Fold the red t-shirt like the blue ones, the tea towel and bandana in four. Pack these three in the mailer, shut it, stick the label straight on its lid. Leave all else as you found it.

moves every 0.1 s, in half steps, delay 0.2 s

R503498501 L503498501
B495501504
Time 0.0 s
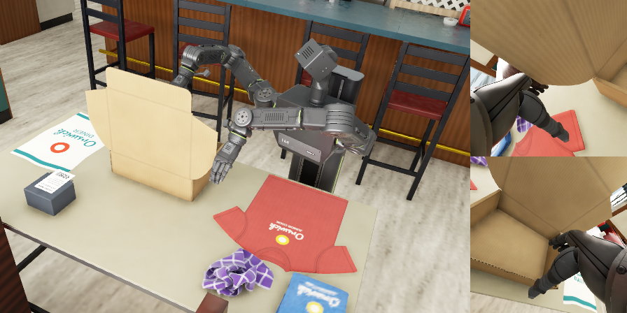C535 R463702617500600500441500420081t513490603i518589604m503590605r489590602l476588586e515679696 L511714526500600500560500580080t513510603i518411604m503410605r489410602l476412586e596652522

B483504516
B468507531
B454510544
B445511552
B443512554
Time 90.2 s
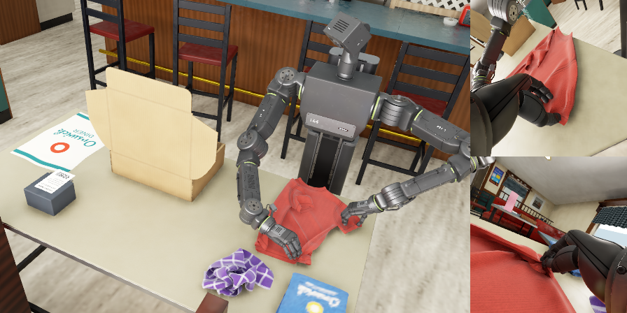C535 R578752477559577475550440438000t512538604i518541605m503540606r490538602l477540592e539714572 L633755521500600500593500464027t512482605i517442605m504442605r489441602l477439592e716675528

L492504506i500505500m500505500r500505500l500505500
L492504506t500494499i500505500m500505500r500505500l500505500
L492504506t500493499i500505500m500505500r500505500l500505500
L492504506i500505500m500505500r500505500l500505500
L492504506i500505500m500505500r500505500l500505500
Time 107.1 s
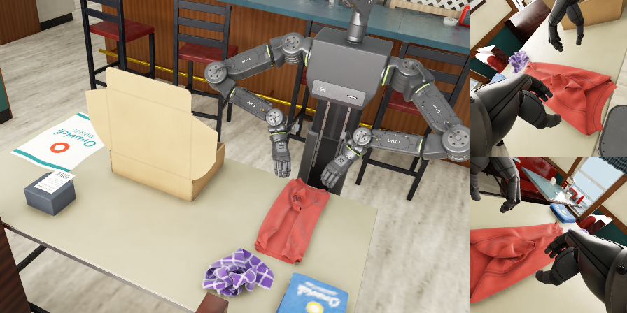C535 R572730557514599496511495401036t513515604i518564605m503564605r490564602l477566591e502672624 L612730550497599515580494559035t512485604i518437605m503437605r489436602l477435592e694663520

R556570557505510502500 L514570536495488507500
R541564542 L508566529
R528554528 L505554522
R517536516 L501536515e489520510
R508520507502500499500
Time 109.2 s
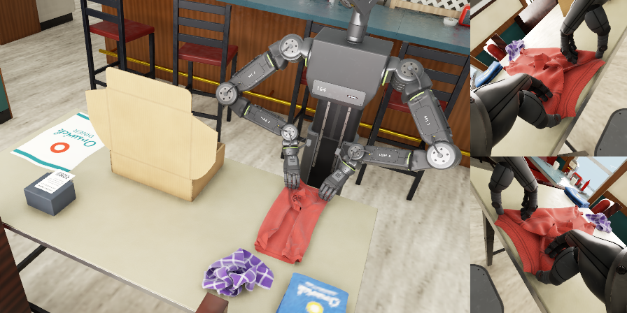C535 R586754571514599501503500400036t513515604i518564605m503563605r490564602l477566591e514689626 L615755558490599510575501567035t512485604i518437605m503437605r489436602l477435592e693681529

hold
Lm500499501
R500502500t500505500i500496500m500496500r500496500l500495500 L500502500t500496500i500504500m500503501r500504500l500503500
R501502497m500495500r500495500l500494500 L498502496t500495500m500504501r500505500
R501502493t500505500i500495500l500494500 L495502496i500504500r500505500
R501502493t500504500i500496500m500496500r500495500l500495500 L495502496t500496500i500504500m500504500r500505500l500504500
R501502493t500504500i500496500m500496500r500495500l500495500 L495502496i500504500m500504500r500505500
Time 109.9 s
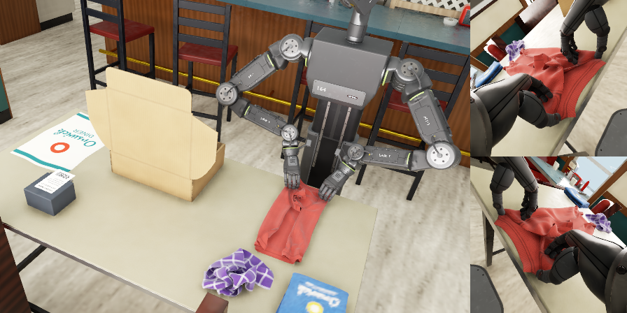C535 R586755570514599500503500400029t513519604i518560605m503560605r490560602l477561591e514690626 L614755558490599510575501567029t513481604i518440605m503440605r490440602l477437592e693681529

R501502493i500496500m500496501r500495500l500495500 L495502496t500497500i500504500m500504500r500505500l500504500
R501502493t500504500i500496500m500497501r500495500l500495500 L495502496t500497500i500504500r500505500l500505500
R502502495t500504500i500496500m500497501r500495500l500495500 L495502496t500497500i500504500m500503501r500505500l500505500
R502502495i500496500m500496500r500495500l500495500 L495502496t500496500i500504500m500503501r500505500l500506500
R502502495t499504500i500496500m500496501r500495500l500495500 L495502496i500504500m500503501r500505500l500506500
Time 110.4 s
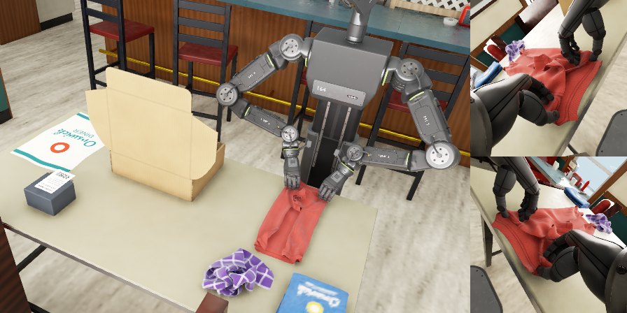C535 R586755569514599501503500400019t513523604i518555605m503554605r490554602l477555591e514690625 L613755557490599510575501567020t513478604i518445605m503445604r490446602l477442592e692681529

R501502493t499504500i500496500m500496501r500495500l500495500 L495502496t500496500i500504500m500503501r500505500l500506500
Rt499505500i500496500m500496501r500495500l500495500 L495502496t500496500i500504500m500503501r500505500l500506500
R500502496t500505500i500496500m500496500r500495500l500495500 L495502496t500496500i500504500m500503501r500505500l500507500
R500502496t500505500i500496500m500496500r500495500l501495500 L496502497t500495500i500504500m500504501r500505500l500507499
Rt500506499i500496500m500496500r500495500l501495500 L497502499t500495500i500505500m500504501r500505500l501507499e490496494
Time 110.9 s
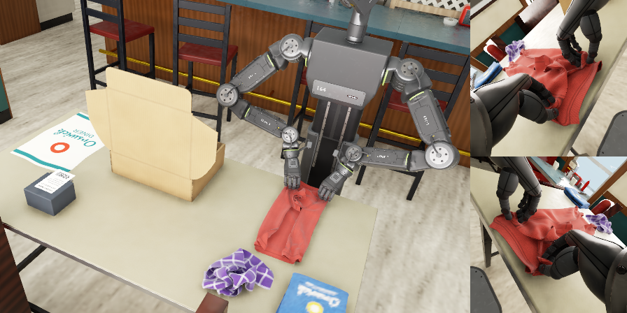C535 R586755567514599501503500400008t513527605i518549605m503548605r490547602l476547592e514690623 L612755555490599510575501567009t513473604i518451605m504451605r490453602l476451592e692681528

Rt500507499i500495500m500496500r500495500l501496500 Lt499494500i500505500m500504501r500505500e493496495
Rt500508499i500495499m500496500r500495500l500497500 Lt499494499i500505499m500504500r500505500
Rt500503499i500494499m500495500 Lt499492499i500506499m500505500
Rt500505499m500499500 Lt500493499m500505500
R501504502t502520493i499491497m500496498 Lt501482494i499508497m500503498
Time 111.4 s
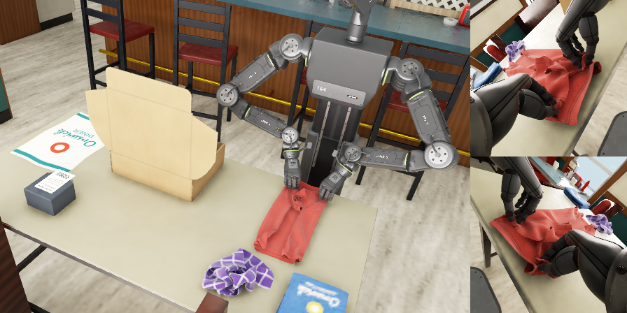C535 R586754566514599501503500400003t512529606i518544606m503543605r490541603l477541592e514690623 L611754555490599510575501567001t513470605i518456606m504457605r489460603l477459591e690680527

Rt504536483i497483492m501492496 Lt504465483i497517492m501508495
Rt507547469i496476486m501488493 Lt507454469i496525486m501512492
Rt507547469 Lt507455469
Rm501487492
hold
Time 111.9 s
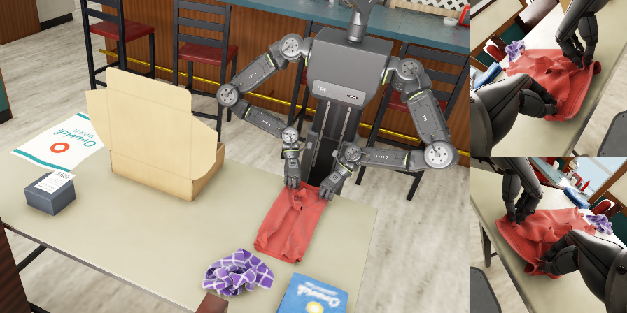C535 R586754566514599501503500400000t513530606i519542606m504543606r489539603l477540592e514690623 L611755555490599510575501567000t514468606i519457606m505459605r489462603l477460591e690680527

Ri496475485 Li496526485
R500500500 L502500499
R498494501 L502494499
R498482501 L502482499
R496466500 L501466497
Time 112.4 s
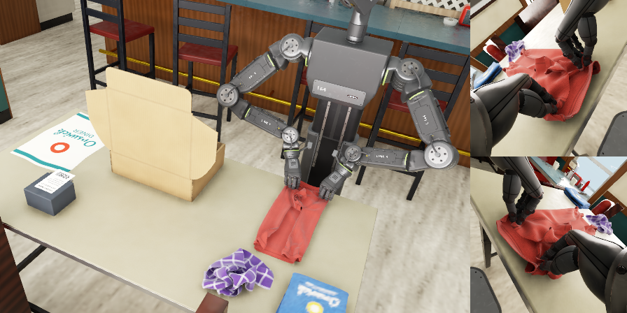C535 R586754566514599501503500400000t513531605i518544606m502544605r489539603l477540592e514690623 L611754555490599510575501567000t513467605i518457606m504459605r489462603l477460591e690680527

R494450496 L500450496
R492438493501500502500 L498438492502500499500
R490432485504500500500e479472477 L495430485503500496500e501458475
R488428477507500501500e478468466 L491430478505500493500e495450469
R485434471509500500500 L488434472505500493500e491450469
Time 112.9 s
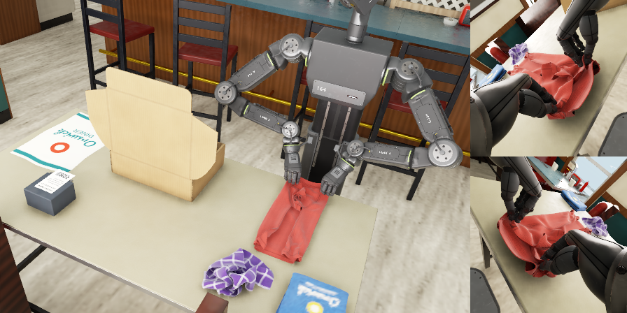C535 R585746565514599501503501400000t513532605i518544606m502544605r489539603l477540592e512688623 L611746554491599510574500567000t513467605i518457606m504459605r490462602l477460591e692677526

R485442470509500500500 L486442469505500493500e493452472
R488454472507500501500 L488452472504500495500e494458479
R492466479 L491466478504500495500
R495478487503500501500 L494478488
hold
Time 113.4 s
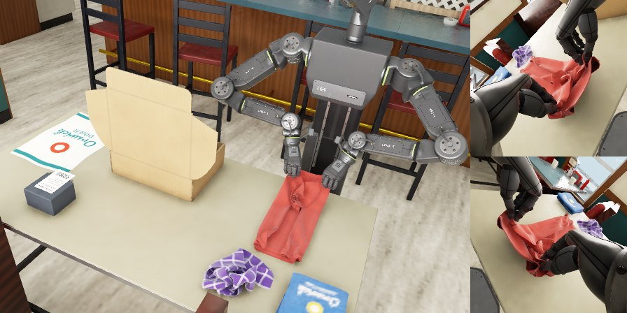C535 R582735560514599506503506400000t513532605i518544606m502544605r489539603l477540592e509682616 L609735548495599514574495567000t513467605i518457606m504459605r490462602l477460591e691668520

hold
hold
L501500502
hold
hold
hold
R500500500
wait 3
R499496498 L499494498
R496490493502500499500 L498488492
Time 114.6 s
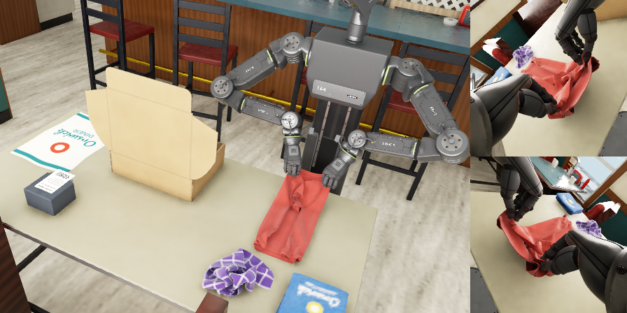C535 R582733558513599507503507400000t513532605i518544606m502544605r489539603l477540592e508680615 L608733547496599515574493567000t513467605i518457606m504459605r490462602l477460591e690665519

R491478482504500498500 L493478481502500499500
R485468470504500500500 L487468471504500498500
R479460459506500499500 L481460458505500497500
R476456449506500499500 L477454446506500495500
R473456442508500498500 L475456441506500495500
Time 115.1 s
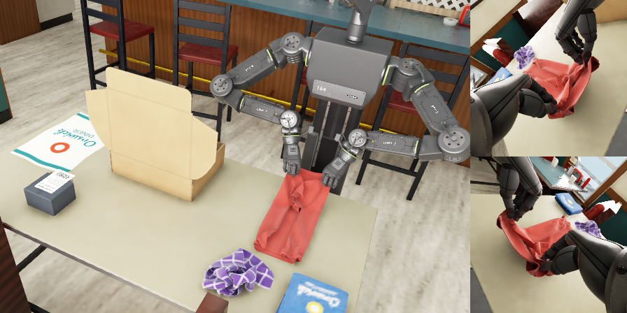C535 R580729554514599510503509400000t513532605i518544606m502544605r489539603l477540592e507678612 L607729543497599516574492567000t513467605i518457606m504459605r490462602l477460591e690661518

R472460436508500498500 L472458436506500495500e483444480
R470466432508500498500 L471466434507500496500
R469470430508500498500 L469470430507500496500
R469476430508500498500 L468476429507500496500
R469480430508502498500e503474458 L468480429506500495500
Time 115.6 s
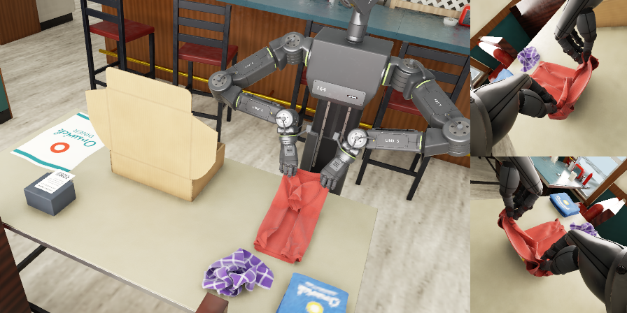C535 R574722543515598515503514401000t513532605i518544606m502544605r490539603l477540592e506673606 L602722531500598521574486566000t513467605i518457606m504459605r490462602l477460591e688653515

R471486434508502498500 L471484434506500495500
R472488440506502499500 L475488441
R479492455 L479492455504498498500
R486494469502500499500 L486496469
L494496483e485490497
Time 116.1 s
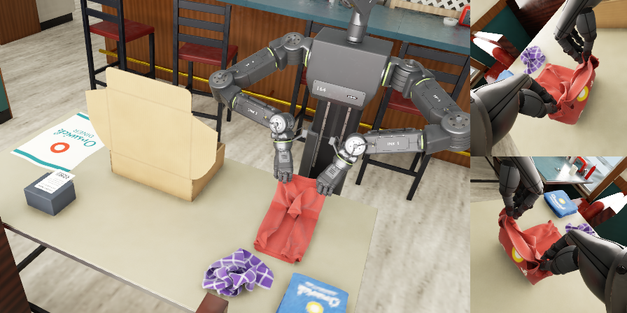C535 R568719530517596520503520402000t513532605i518544606m502544605r490539603l477540592e507668598 L596718518503597525573481565000t513467605i518457606m504459605r490462602l477460591e683647512

R497498495 L497498495500500500500e492492497
L500498500
hold
hold
hold
hold
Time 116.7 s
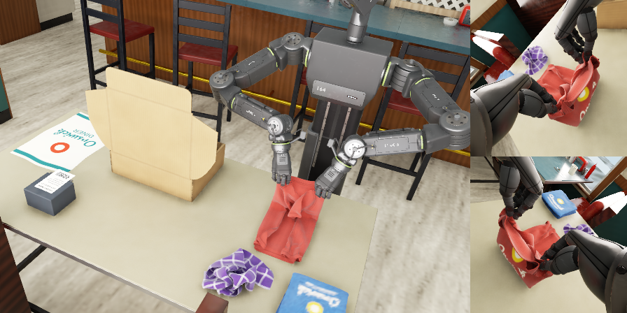C535 R567718526517596521503521402000t513532605i518544606m502544605r490539603l477540592e507668596 L594718515503596526573480565000t513467605i518457606m504459605r490462602l477460591e681645512

R501498502
Re500504496 L501498502e500504500
Re499508494 Le502508499
Re496514493 Le502512499
Re496518493 Le504514498
R501496502e496522493 L501496502e504516500
Re496526493 Le504520500
Re495528491 Le504522500
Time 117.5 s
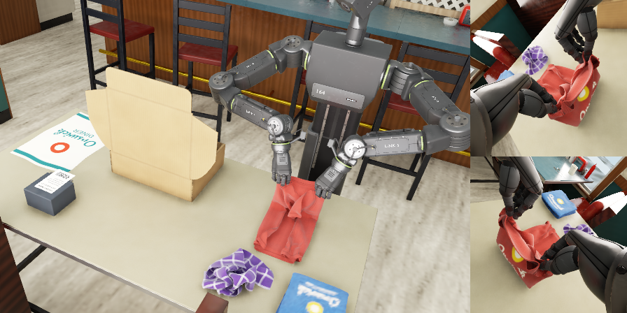C535 R567718526517596521503521402000t513532605i518544606m502544605r490539603l477540592e507669596 L594718515503596526573480565000t513467605i518457606m504459605r490462602l477460591e682647512

Re497530490 Le504526500
Re497530490 Le504526500
Re497530490 Le505526502
Re497532490 Le505526502
Re498532487 Le504528503
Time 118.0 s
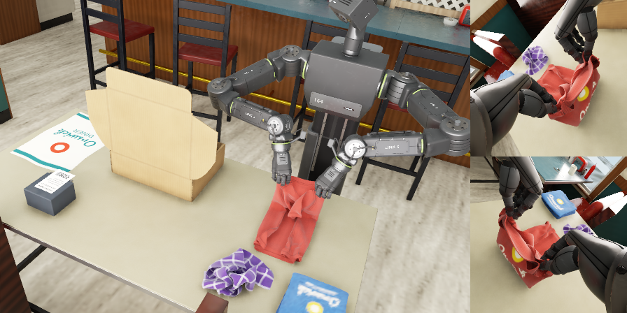C535 R567718526517596521503521402000t513532605i518544606m502544605r490539603l477540592e506675595 L594718515503596526573480565000t513467605i518457606m504459605r490462602l477460591e683651512

R501500502e498532487 Le504530503
Re498532487 Le504530503
Re501530488 Le504528503
Re501528488 L501500502e501526502
Re502522490 Le501522502
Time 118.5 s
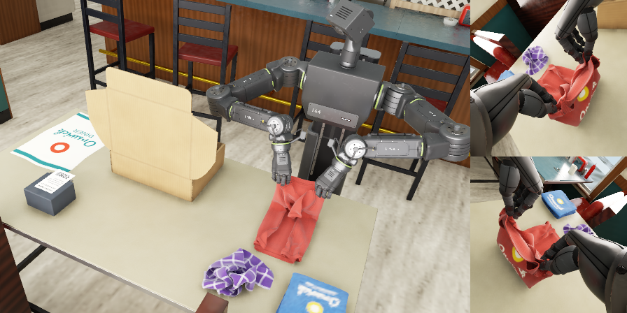C535 R567718526517596521502521402000t513532605i518544606m502544605r490539603l477540592e505681593 L594718515503597526573480566000t513467605i518457606m504459605r490462602l477460591e685657512

R501500502e500520491 Le501520502
Re503516492
hold
R501500502 L501500502
hold
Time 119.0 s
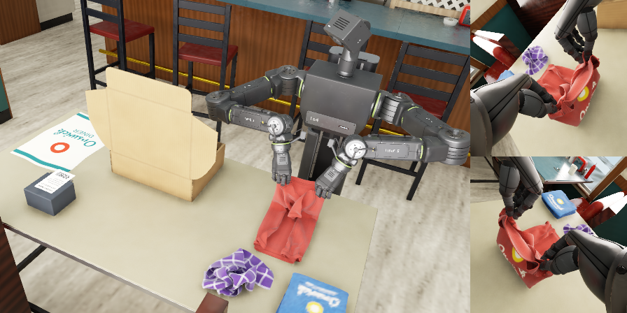C535 R567718526517596521502521402000t513532605i518544606m502544605r490539603l477540592e504686592 L594718515503596526573480565000t513467605i518457606m504459605r490462602l477460591e686661513

hold
R498500496503500501500 L498502496502500499500
R495502489e504490489 L495502489504500498500
R489504474506500499500e503480485 L487504475505500497500
R482506460508500498500e505468479 L482506460506500495500
R475510446510500497500e511462472 L475512446508500494500
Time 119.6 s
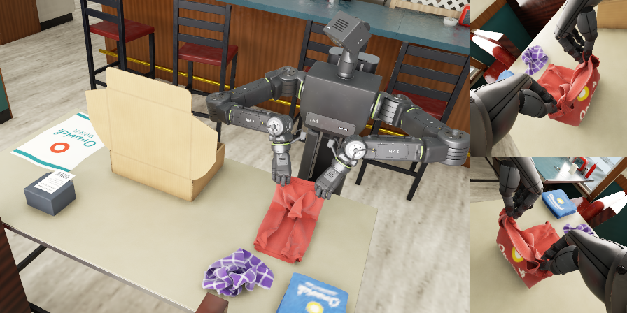C535 R567719526517596522503522402000t513532605i518544606m502544605r490539603l477540592e505686591 L594718514504596527573479565000t513467605i518457606m504459605r490462602l477460591e685662513

R470516437513500498500e516454465 L472518436510500493500
R467522431514500497500e525456456 L469524430512500492500
R468526429514502497500e527458457 L469528430512498492500
R469530430513502498500e533468454 L470532432512498492500
R470534432513502498500e540490451 L471536434512498492500
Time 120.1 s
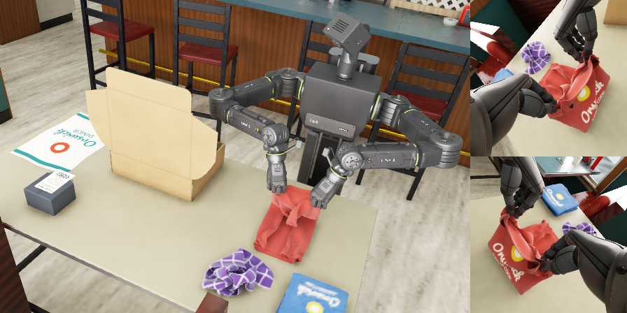C535 R562721515518594529503529404000t513532605i518544606m502544605r490539603l477540592e507679585 L589721503508594533572472564000t513467605i518457606m504459605r490462602l477460591e678664511

R472540436513502498500e545506448 L473542438511498490500
R474546439513502498500 L475548441509500491500
R476554445511500499500 L476554445507500492500
R479558450511500499500 L478560448507498492500
R481564454512500501500 L480562452510498493500
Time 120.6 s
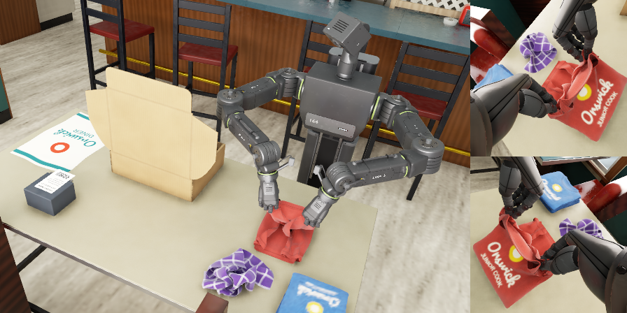C535 R556728502521590539503539408000t513532605i518543606m502544605r490539603l477540592e515676575 L583728490514590541569461561000t513467605i518457606m504459605r490462602l477460591e665669510

R483566457513502500500 L480564456510498493500
R484566463512502501500 L483562462510498493500
R487558471511502499500 L486560469507498492500
R493546481 L492546479
R497532490504500500500 L495532491503500496500
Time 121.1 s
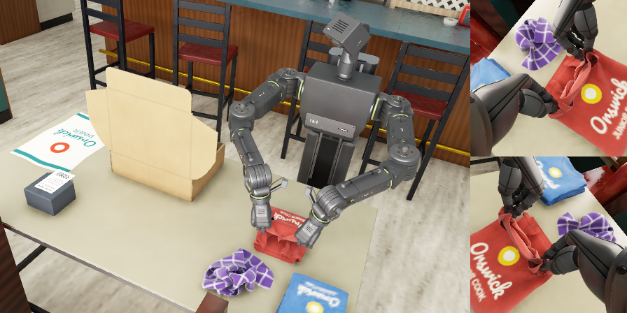C535 R551742491522585547503548412000t513532605i518543606m502544605r490539603l477540592e530684564 L579742480519585549566452558000t513466605i518457606m504459605r490462602l477460591e647681513

R499518498 L499518498
R501508502 L501508502
hold
hold
hold
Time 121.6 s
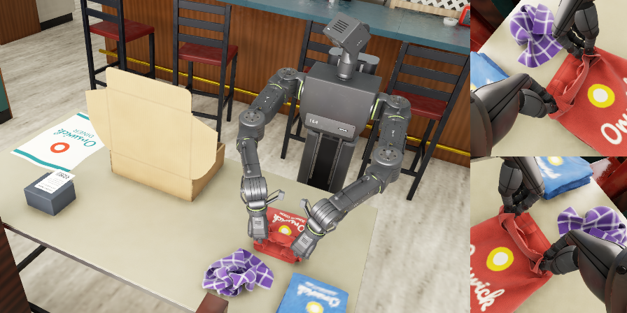C535 R550747489522584550503550414000t513532605i518543606m502544605r490539603l477540592e535686562 L578747477520584551565450557000t513466605i518457606m504459605r490462602l477460591e641684515

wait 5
R500500504 L502500504
R500504504503500501500 L503504505501500497500
R501508506504500500500 L503510505
R501512506506500499500 L503512505503500496500
R501512506 L503514505503500496500
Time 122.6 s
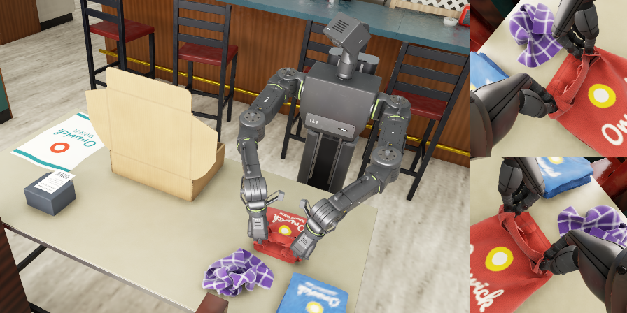C535 R550748489522584550503551414000t513532605i518543606m502544605r490539603l477540592e536687561 L578748477521583551564449557000t513466605i518457606m504459605r490462602l477460591e640684516

R501510506504500500500 L503510505503500496500
R501506506
hold
hold
hold
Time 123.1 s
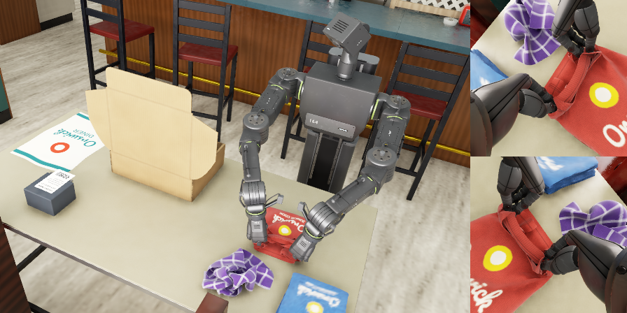C535 R550750489523582553503553416000t513532605i518543606m502544605r490538603l477540592e538688560 L578750478523582552563447556000t513466605i518457606m504459605r490462602l477460591e638686517

Rt507543471i497475486m503487493 Lt507458471i496525485r500499500
Rt504533481i498483491m502493495r499505500l499505501 Lt504469482i498517491m500505496r499495500l498496501
Rt501509495i499503499m501505499r499512500l499514501 Lt501493495i499499498m500492499r499488501l498487501
Rt500490499i500513499m501512499r499518500l500519500 Lt500512500i499486501m500485501r500482500l499482501
Rt500486500i501515499m501514500r500513500l500517500 Lt500516500i500485499m501486500r500487500
Rt500483500i500514499m501513500r501509500l501509499 Lt500518501i500485499m501487501r501492499
Rt500491500i500506500m501506500r501505500l501504499 Lt500509500i500494499m500494500r501494500l501496499
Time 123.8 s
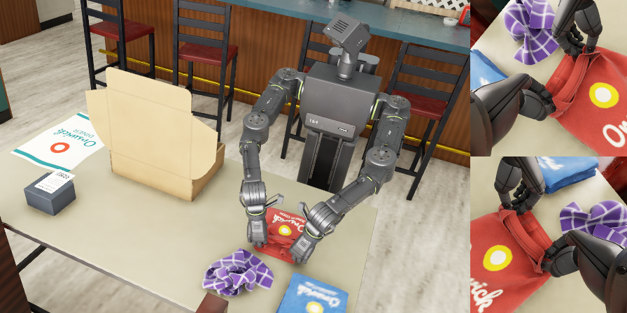C535 R550750490522582553503554416007t513531604i517550605m503551604r489551602l476554593e539688560 L578750478523582552563447556006t513468603i518450606m503449605r489449603l475446593e638686517

Rt500498500m500501500 Lt500502500i500499500m500498500
Ri500498501 Lr500497500
Rt500509499i500499500r500498500l500497500
Rt501518496i500494498m500497499
Rt502523493i500490497m500495499r500497500
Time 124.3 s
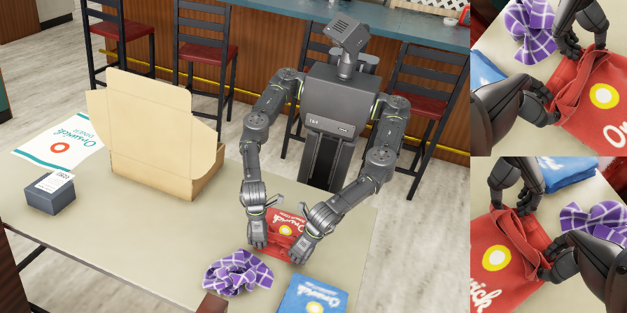C535 R550750490522582553503553416026t513521604i518559605m503559605r490558602l477560591e539688560 L578750478523582552563447556026t513480604i517441605m504441605r490441602l476440592e638686517

Rt501513496i500494498m500497499l500498500
Rt500501500i500499500r500497500l500497500
Rt499494503i500502501m500500501r500497500l500497500
Rt499493503i500502501l500497500
Rt499494503i500502501r500498500 L503500505
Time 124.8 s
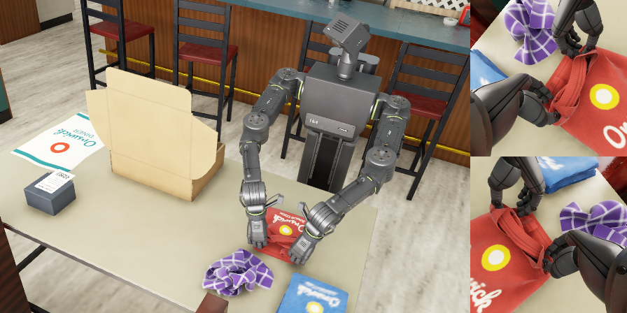C535 R550750490522582553503553416004t514537600i518553603m503555604r490554602l477556592e539688560 L578750478523582552563447556026t513480604i517441605m504441605r490441602l476440592e638686517

Rt500495502l500498500
Ri500501501
Rt500498501r500498500
Rt500498500l500499500
hold
Rt500499500
hold
